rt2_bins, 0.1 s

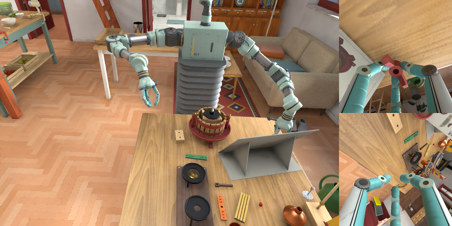R 491 -298 259, 55 32 -77, 66 39 64, 24, tips 0 -20 146, 17 10 146, -17 10 147. L 460 486 35, 0 0 -100, -99 -12 0, 22, tips 0 21 146, 16 -10 145, -14 -9 145. Base. Camera 1449 -179 940, -79 -2 -61, -4 100 3

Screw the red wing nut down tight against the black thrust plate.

0 128 128 128 128 128 128 212 128 128 128 128 128 128 128 128 128 127 117 142 128 128 115 243 128 127 127 128 130 127 129 128 127 128 128 128
